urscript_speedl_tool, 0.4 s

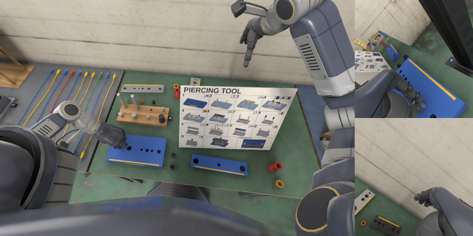R 231 351 445, 0 100 0, 14 0 99, 96, tips 15 -12 123, 21 106 124, 4 106 125, -13 107 122, -28 104 102. L -248 637 204, 8 100 5, -92 5 38, 0, tips 15 -37 125, 24 -49 125, 6 -53 126, -10 -41 61, -21 -40 55. Base. Head 8 62. Camera 695, 0 88 47, 100 0 0

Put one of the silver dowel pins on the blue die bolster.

speedl(in_tool([0.000, 0.000, 0.000, 0.00, 0.00, 0.00]), a=5) # right
rq_move(0) # right
set_thumb([0.000, 0.000, 0.000]) # right
set_index([0.000, 0.000, 0.000]) # right
set_middle([0.000, 0.000, 0.000]) # right
set_ring([0.000, 0.000, 0.000]) # right
set_little([0.000, 0.000, 0.000]) # right
speedl(in_tool([-0.002, 0.000, -0.019, 0.00, 0.00, 0.00]), a=5) # left
rq_move(255) # left
set_thumb([0.000, 0.000, 0.000]) # left
set_index([0.000, 0.000, 0.000]) # left
set_middle([0.000, 0.000, 0.000]) # left
set_ring([0.000, 0.000, 0.000]) # left
set_little([0.000, 0.000, 0.000]) # left
set_base([0.000, 0.000, 0.000])
set_head([0.00, 0.00])
